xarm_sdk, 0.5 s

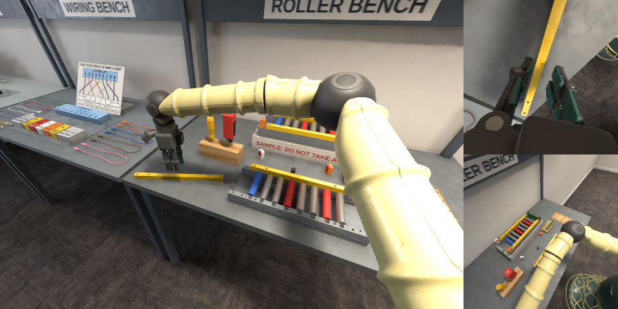R 610 368 83, 0 -1 -100, -98 -21 1, 34. Base. Camera 134 22 542, 77 20 -61, 25 -97 0
arm.set_servo_cartesian([610.3, 367.5, 83.5, 179.6, -0.4, -77.8])
arm.set_gripper_position(256)
base.move(0.0, 0.0, 0.0)

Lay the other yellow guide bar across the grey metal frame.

arm.set_servo_cartesian([612.2, 365.2, 58.4, 179.6, -0.3, -77.7])
